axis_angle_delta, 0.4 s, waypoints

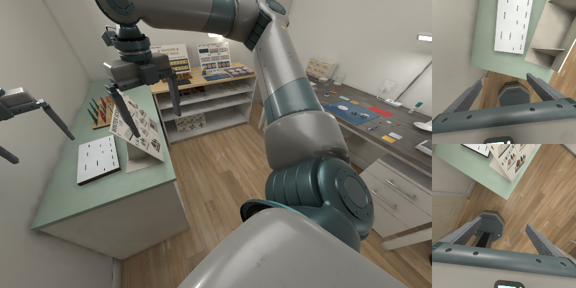R 481 -206 379, 0 0 -100, 0 -100 0, 128. L 732 71 303, 0 0 -100, 0 -100 0, 128. Base. Head -47 44. Camera 113 -60 634, 49 -53 -70, -73 -68 0

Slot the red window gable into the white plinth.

right position: -0.1 0.0 0.0; rotation: 0.36 -0.93 -0.01 0.1
left position: 0.0 0.0 0.1; rotation: 0.23 -0.97 -0.03 0.1
base: 0.0 -4.9 4.0
head: 0.1 0.0
